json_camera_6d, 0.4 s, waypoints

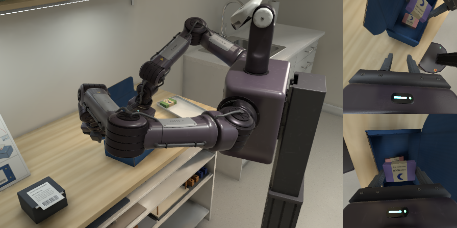R -151 49 1369, -28 70 66, -81 -54 22, 84. L -245 98 1206, 8 53 84, 98 12 -17, 40. Base. Camera 850, 1 -87 -49
{"right": {"position": [-0.151, 0.049, 1.369], "rotation": [-0.509, 0.470, -0.721, -0.813, -0.539, 0.223], "gripper": 0.084}, "left": {"position": [-0.245, 0.098, 1.206], "rotation": [0.194, -0.839, 0.508, 0.978, 0.123, -0.170], "gripper": 0.040}, "base": [0.000, 0.000, 0.000]}

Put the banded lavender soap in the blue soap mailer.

{"right": {"position": [-0.187, 0.084, 1.351], "rotation": [-0.512, 0.419, -0.750, -0.859, -0.258, 0.443], "gripper": 0.081}, "left": {"position": [-0.246, 0.098, 1.207], "rotation": [0.194, -0.839, 0.509, 0.978, 0.123, -0.170], "gripper": 0.040}, "base": [0.000, 0.000, 0.000]}
